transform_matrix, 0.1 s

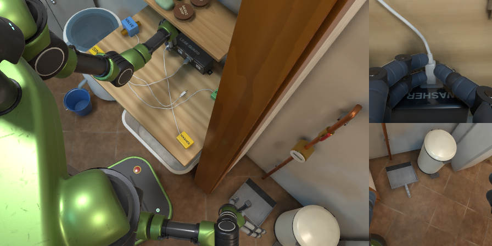R 438 -380 142, 59 -26 -76, 0 -95 32, 126, tips 0 -75 146, 12 74 147, -12 74 147. L 563 474 46, -1 -1 -100, -15 99 0, 5, tips 0 12 145, 12 -11 146, -12 -10 146. Base. Camera 180 -324 1271, 19 31 -93, 87 -49 2
right matrix: 0.807 -0.003 0.590 0.438 0.186 -0.948 -0.258 -0.380 0.561 0.318 -0.765 0.142; gripper: 0.126; thumb: 0.000 -0.075 0.146; index: 0.012 0.074 0.147; middle: -0.012 0.074 0.147
left matrix: -0.988 -0.152 -0.010 0.563 -0.152 0.988 -0.006 0.474 0.011 -0.004 -1.000 0.046; gripper: 0.005; thumb: 0.000 0.012 0.145; index: 0.012 -0.011 0.146; middle: -0.012 -0.010 0.146
base: 0.000 0.000 0.000

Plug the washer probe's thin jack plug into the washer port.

right matrix: 0.807 -0.003 0.591 0.438 0.185 -0.948 -0.258 -0.380 0.561 0.317 -0.764 0.142
left matrix: -0.988 -0.152 -0.011 0.563 -0.152 0.988 -0.006 0.474 0.012 -0.004 -1.000 0.047; gripper: 0.000; thumb: 0.000 0.004 0.142; index: 0.012 -0.003 0.143; middle: -0.012 -0.003 0.144
